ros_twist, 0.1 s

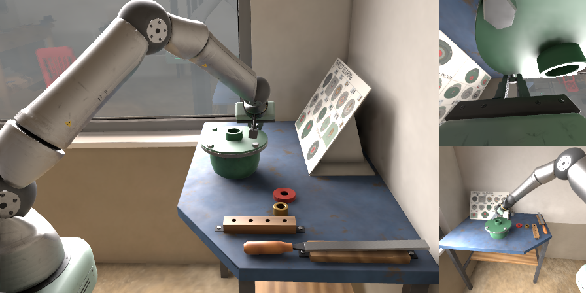R 629 -431 127, 71 1 -71, -1 100 0, 18. Camera -461 -428 553, 91 9 -41, 8 -100 -5

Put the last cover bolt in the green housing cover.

twist: {linear: {x: 0.000, y: 0.000, z: 0.000}, angular: {x: 0.00, y: 0.00, z: 0.00}}
gripper: {position: 0.029}
